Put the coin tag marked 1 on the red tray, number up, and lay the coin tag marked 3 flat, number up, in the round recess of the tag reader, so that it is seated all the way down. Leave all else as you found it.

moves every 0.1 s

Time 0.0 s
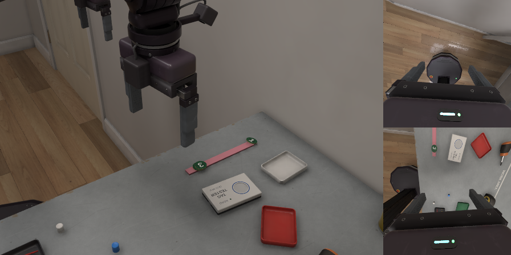C537 R489591381500600500569500427110e427484361 L434619530500600500569500427110e349588511

R498499500500500500460 L499499500
R501501503500500500460
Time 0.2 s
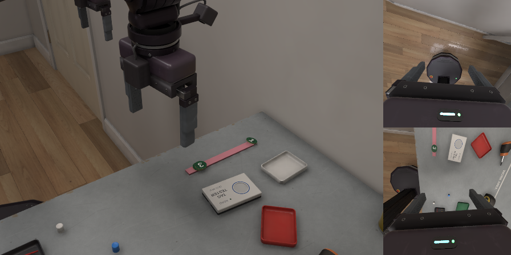C537 R489591381500600500569500427110e427484361 L434619530500600500569500427110e349588511

R506505509500500500460
R513511517500501500500
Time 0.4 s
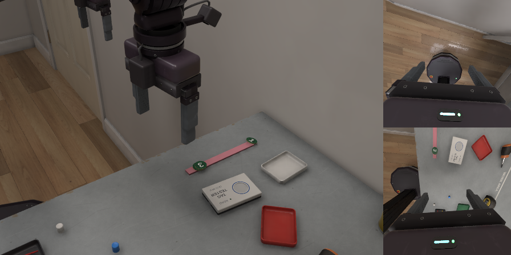C537 R492592383500600500569500427089e429486362 L434619530500600500569500427110e349588511

R520516524500502500460
R525519530500503499460 L499500500
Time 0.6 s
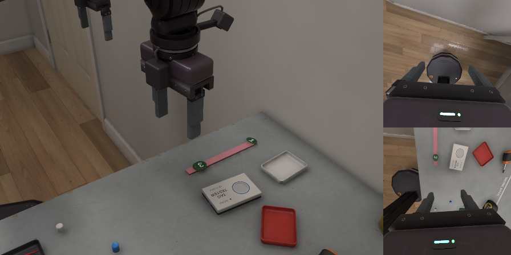C537 R497597389499600500567500426060e435490363 L434619530500600500569500427110e349588511

R527521533500503499465
R528521534500503500500
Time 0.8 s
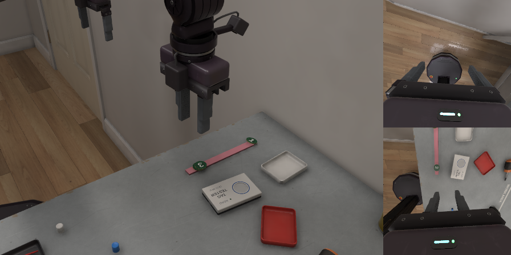C537 R504602397500600500565500424032e443496365 L435619530500600500569500427110e349588511

R528522535500503500500
R528522535500504499500
